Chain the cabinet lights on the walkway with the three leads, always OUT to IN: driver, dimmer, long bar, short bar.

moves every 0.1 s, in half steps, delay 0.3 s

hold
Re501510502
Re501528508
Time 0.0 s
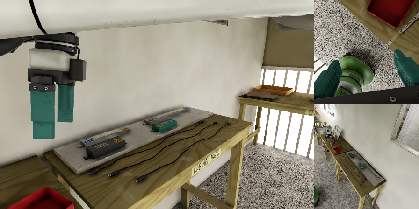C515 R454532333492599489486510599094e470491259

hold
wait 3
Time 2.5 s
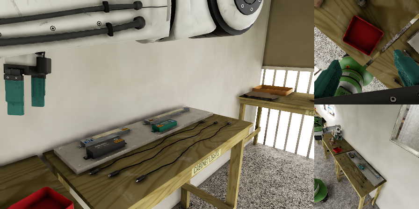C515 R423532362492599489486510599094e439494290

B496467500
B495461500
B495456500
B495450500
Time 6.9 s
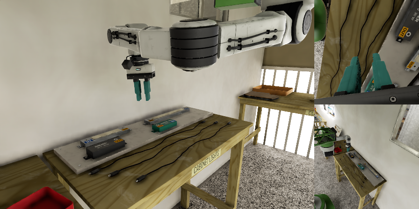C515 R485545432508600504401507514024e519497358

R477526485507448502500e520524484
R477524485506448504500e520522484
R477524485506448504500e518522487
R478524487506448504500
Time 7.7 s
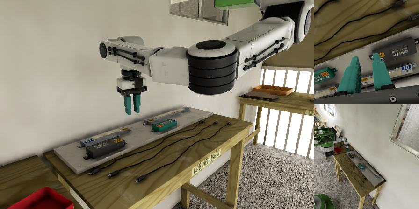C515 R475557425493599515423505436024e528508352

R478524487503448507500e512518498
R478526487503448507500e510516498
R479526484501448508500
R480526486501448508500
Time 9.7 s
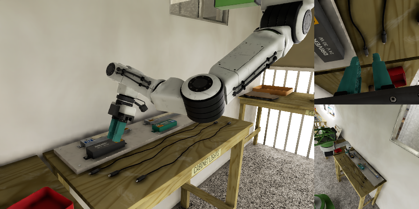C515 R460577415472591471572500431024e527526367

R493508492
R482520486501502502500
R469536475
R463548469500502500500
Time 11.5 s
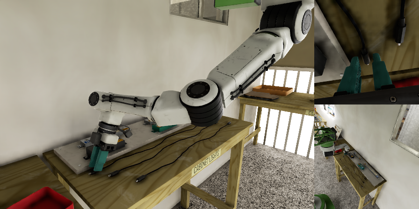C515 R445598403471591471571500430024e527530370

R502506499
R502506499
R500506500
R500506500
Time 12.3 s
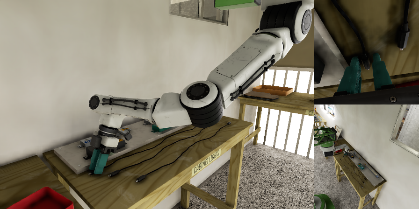C515 R445601403471591471571500430024e528531371

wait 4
R500498500
R500498500499500498476
hold
hold
hold
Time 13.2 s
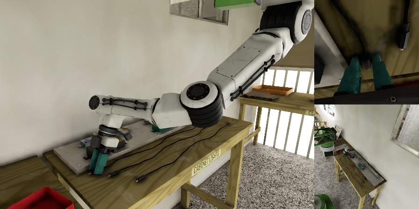C515 R445601403472591471571500430024e527531371

hold
hold
hold
hold
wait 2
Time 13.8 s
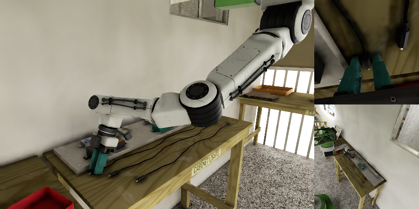C515 R445601403472591471571500430019e527531372

hold
hold
R500492500504498499500
R499484498511496496500
R500472496521492492500
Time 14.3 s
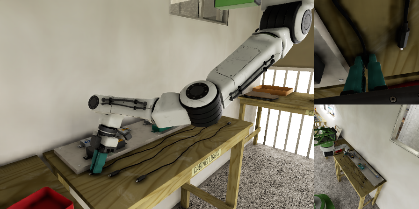C515 R445601403472591471571500430011e527531372

R504464494527488487500
R509456490533488485500
R514450486535486485500
R520444484535486485500
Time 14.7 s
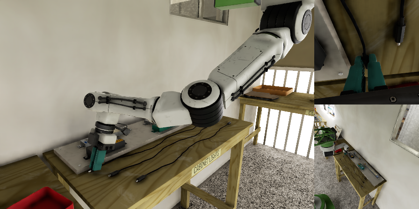C515 R445596402478596482575505434011e528530369

R523440487533486485500e514490469
R524440501533486485500
R522442517535486485500
R514454537535488485500
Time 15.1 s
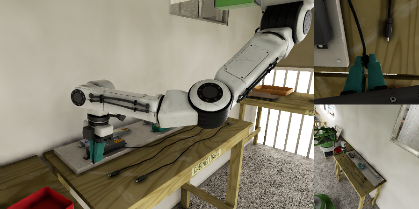C515 R449584400490599506582512444011e531529363

R503464548535488485500
R496474557535486485500
R493480560535486485500
R491486561535486485500
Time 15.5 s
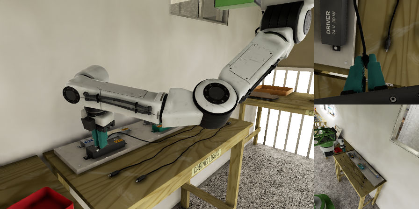C515 R452574406499595530589515456011e531529364

R489492560533486485500
R485496557534486487500
R485500557535486486500
R485504557535486485500
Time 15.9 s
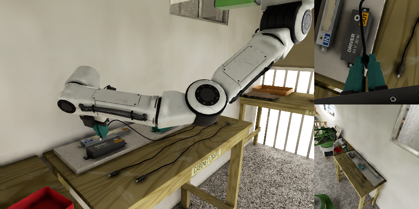C515 R450571419505584553594514470011e527530371

R485506555533486485500
R484508549534486487500
R488510541535486486500
R489510534533486485500
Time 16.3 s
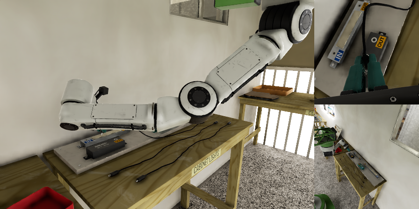C515 R446571431507567574598509482011e525532379

R490508525529488487500
R494506517522490491500
R496504512515494494500
R498502507507496497500
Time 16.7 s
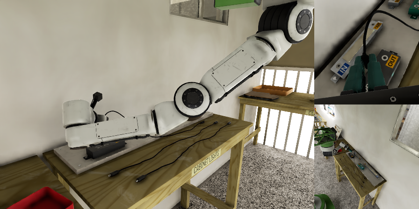C515 R444573438505547588600502493011e523533387

hold
hold
hold
R514502508
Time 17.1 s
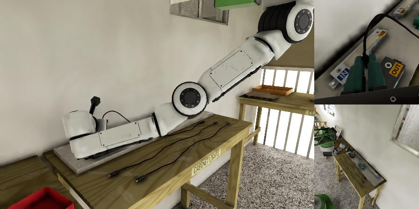C515 R443574440503540591600500497011e522534389

R530506516
R546514525e548552486
R554520529
R543528524
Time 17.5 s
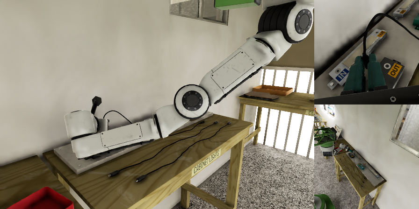C515 R446575442503541591600500497011e526538388

R527534515
R513530506
R504524500
R500518500498502501500
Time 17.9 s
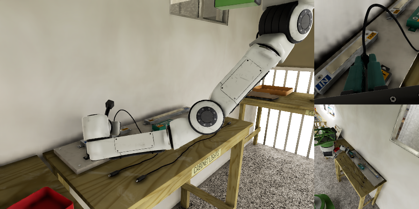C515 R455580447503540591600500497011e535547387

R501518502497502499500
R503516501497500499500
R503520501496500500500
R505526502
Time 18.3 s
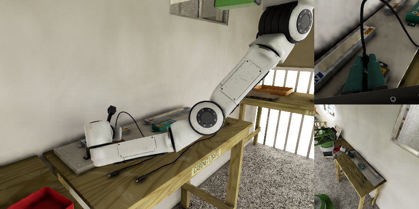C515 R455585447504541591600500496011e534546388

R508532503493500498500
R508536505490500497500
R508540505490502495500
hold
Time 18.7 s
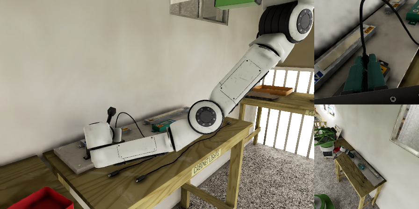C515 R455585447503540592600501497011e534546389

hold
R511536506
hold
R508532505
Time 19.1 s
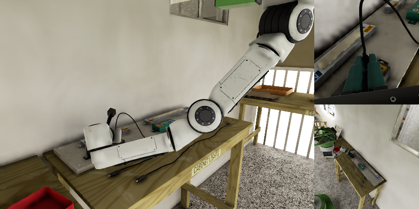C515 R455586447503540591600500496011e533546389

R508524503492500497500
R505512502495500498500
R503502501499500498500
R500494500502502499500
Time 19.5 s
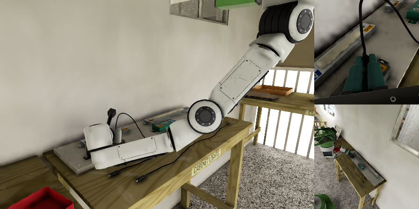C515 R455587447503541591600500497011e534546389

R500492500
hold
hold
R500492500502500499513
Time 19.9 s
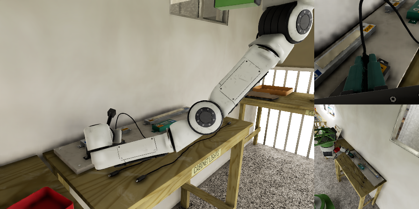C515 R455587447503541591600500496011e534546389

R500494500
hold
hold
hold
R502502499500500500500
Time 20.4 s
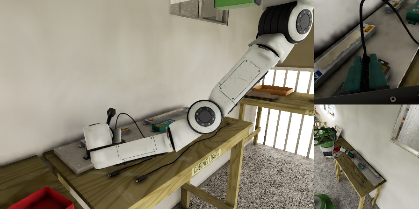C515 R455586447503540592600500496024e534546389

R500498494496506501500
R499492487490512502500
R502482482480522503500
R504476477472532504500
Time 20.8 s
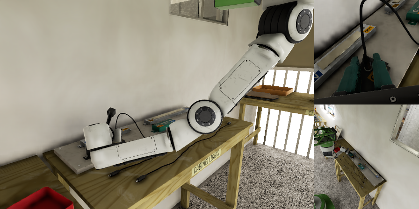C515 R455586446505541591600500495024e533545389

R508466476468540506500
R516456479469542508500
R526450490470542511500
R534446500471542513500
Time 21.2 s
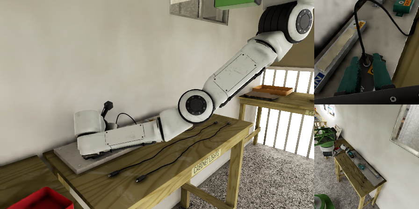C515 R455581442522557579596500474024e524535387

R541448512472542515500e488474485
R547454521474542516500
R549462528477542517500
R549466533479542519500e487476494
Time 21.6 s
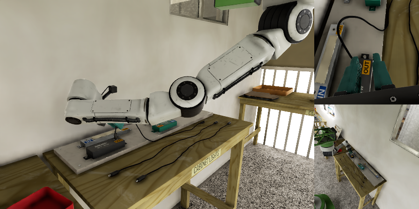C515 R462570442536575555584500445024e520529385

R552470536482542520500e482464487
R552476536484542521500e479456489
R552480540487544522500e478452493
R554484539489544521500e476450499
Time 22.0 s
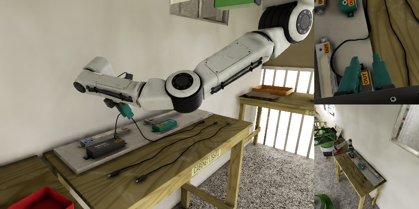C515 R473563448538588530563500422024e517523383

R554486541491542521500e479462508
R553488544493542522500e482466513
R553492544495544521500e480462516
R553494542495544521500e483468522
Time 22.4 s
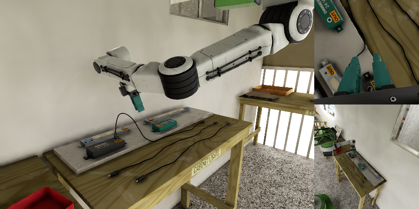C515 R484559457529595511535500406024e513514383

R553496542497544520500e487480527
R553498544502544521500e489488528
R553500544503544520500
R553502544503544518500
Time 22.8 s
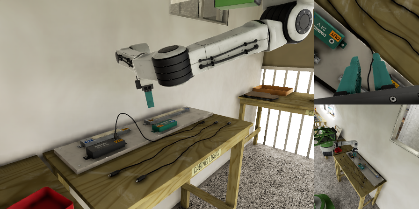C515 R495558466515599500503499400024e509507387

R551502545505544518500
R551504545506544517500
R551506543506546515500e494496530
R551508545508546514500e493490533
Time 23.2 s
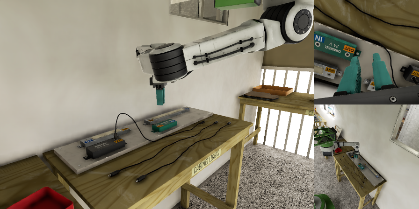C515 R508559477498600500467500406024e507506394

R551508545509544514500
R553510544511544511500
R551512543510546509500
R551514543510546509500e506522528
